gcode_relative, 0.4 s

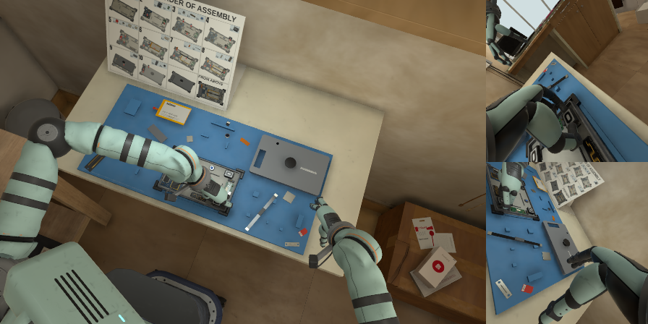R 467 -345 123, 0 0 -100, 87 50 -1, 81, tips 13 -10 103, 18 89 104, 3 90 105. L 450 -74 18, 0 0 -100, 1 100 0, 12, tips 14 -22 91, 14 -56 92, 5 -37 53. Base. Camera 223 -205 996, 35 10 -93, 36 -93 3

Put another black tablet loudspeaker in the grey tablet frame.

T2 G91 G1 X0.2 Y0.0 Z-6.4 A0.0 B0.0 C0.0 S0.0
T2 M100 (index) -0.5 -0.9 0.6
